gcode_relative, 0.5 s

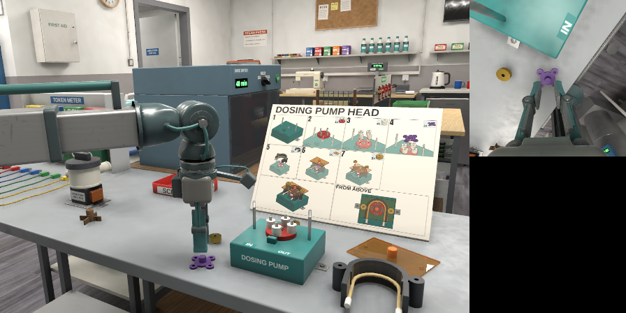R 424 534 928, 0 0 -100, 52 -85 0, 24. Base. Camera 838 27 1241, -54 81 -23, 84 54 -3

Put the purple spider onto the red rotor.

G91 G1 X0.0 Y-0.1 Z-22.7
